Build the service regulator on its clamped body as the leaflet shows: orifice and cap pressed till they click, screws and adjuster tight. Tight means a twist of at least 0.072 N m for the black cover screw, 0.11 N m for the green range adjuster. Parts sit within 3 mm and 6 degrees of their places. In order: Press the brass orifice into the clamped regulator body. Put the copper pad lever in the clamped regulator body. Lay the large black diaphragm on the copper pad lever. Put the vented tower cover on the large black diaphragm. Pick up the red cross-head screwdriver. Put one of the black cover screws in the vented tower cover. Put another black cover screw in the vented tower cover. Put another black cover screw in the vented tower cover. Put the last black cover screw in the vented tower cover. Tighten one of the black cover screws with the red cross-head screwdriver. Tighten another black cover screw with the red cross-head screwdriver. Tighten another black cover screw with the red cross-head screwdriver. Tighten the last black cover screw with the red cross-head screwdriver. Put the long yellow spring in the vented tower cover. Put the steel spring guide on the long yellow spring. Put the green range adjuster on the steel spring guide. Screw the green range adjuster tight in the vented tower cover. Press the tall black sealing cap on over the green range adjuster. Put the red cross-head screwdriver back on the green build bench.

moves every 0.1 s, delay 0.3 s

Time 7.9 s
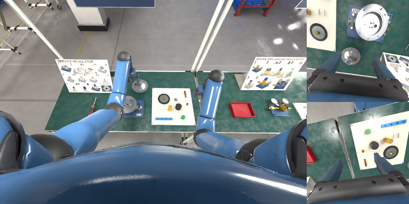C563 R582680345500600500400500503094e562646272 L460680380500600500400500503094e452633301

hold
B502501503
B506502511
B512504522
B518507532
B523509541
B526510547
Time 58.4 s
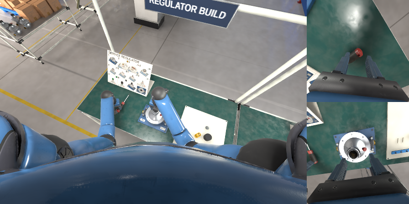C563 R508686326501600503592501460068e546650258 L426724345500600505401501484049e442649266

hold
hold
hold
L501498502500491500500
L501497504499481500500
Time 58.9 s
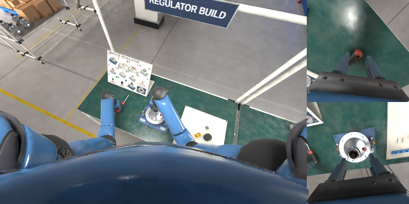C563 R508686326501600503592501460068e546650258 L426724345499600505400500490049e442649266

L502496507498472500500
L503496509498465500500
L503497509498462500500
L503497509499461501500
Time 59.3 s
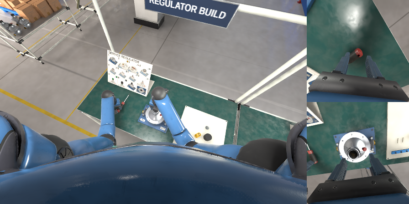C563 R508686326501600503592501460068e546650258 L427723347498600503406499465049e442649268

L504497510499461501500
L504497510499461501500
L504498510500461501500
L504498510500461501500
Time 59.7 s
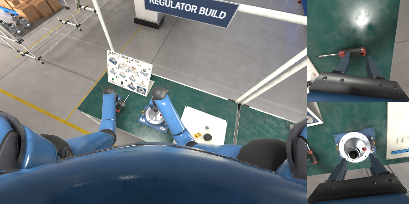C563 R508686326501600503592501460068e546650257 L428722351497600499442497418049e442647274

L504498511500462501500
L504499511500462502500
L504499511501461502500
L504500511501461501500
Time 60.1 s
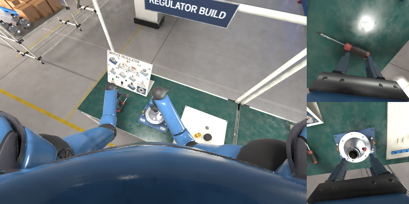C563 R508686326501600503592501460068e546650258 L430721356496600496498496400049e442645281

L505502510501461501500
L504502510502462501500
L503504509502465501500
L503505508501469501500
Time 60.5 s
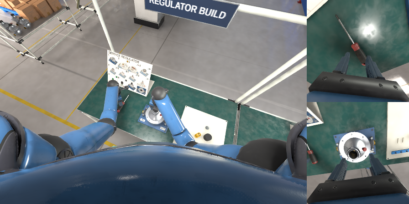C563 R508686326501600503592501460068e546650258 L432722361496600495555498416049e442642287

L503504505501478501500
L502503504501486500500
L501502501500493500500
L500500500500498500500
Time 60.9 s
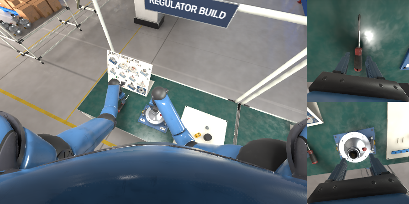C563 R508686326501600503592501460068e546650257 L433724364497600495586500449049e442639291

hold
hold
hold
L500510498500499500500
L500520496500497500500
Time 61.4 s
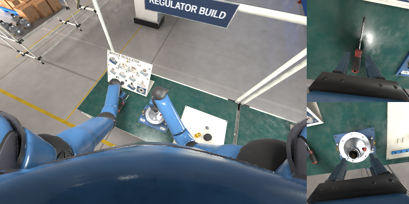C563 R508686326501600503592501460068e546650258 L434724364498600495589500455049e442639292

L500522497
L500521499
L500517500
L500511500
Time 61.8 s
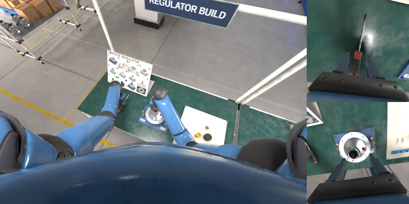C563 R508686326501600503592501460068e546650258 L434731363498600495590500457049e442637295

L500505500
hold
hold
hold
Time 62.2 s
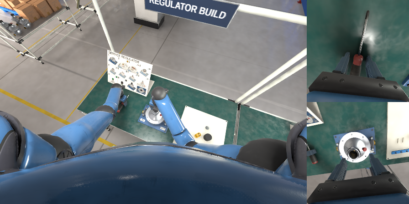C563 R508686326501600503592501460068e546650257 L434737363498600495590500457049e441634299

hold
L500500500500500500460
L500500500500500500460
L500499500500500500460
L500499500
hold
L500500500500500500461
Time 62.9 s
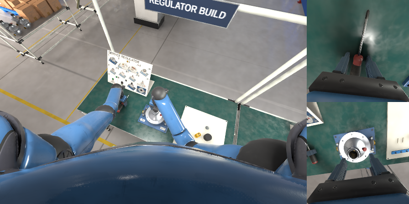C563 R508686326501600503592501460068e546650257 L434737363498600495590500457049e441634299

hold
hold
hold
hold
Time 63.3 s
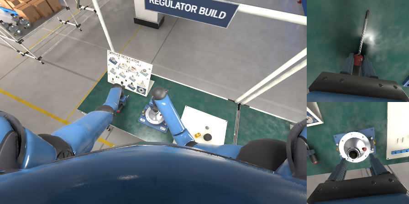C563 R508686326501600503592501460068e546650258 L434737363498600495590500457027e441634300

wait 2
R508500493500508500460 L500487500
R516501485500516500460 L499473500
R525502476500523501460 L496460498500499500500
R532504470500528501460 L492451496500499499500
R535507467499530501471 L485449495499499499500
R535510468499530501500 L478452494499499499500
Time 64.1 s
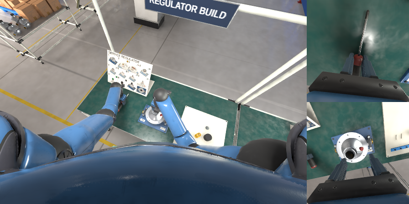C564 R513687321501600503584501445054e551651250 L433729363498600495590500457027e442639291

R535515468499531500500 L469458493499499499500
R535519468499531500500 L463464492499499499500
R535523468499530500500 L457470490499498499500
R534528469500529500500 L454477488499498499500
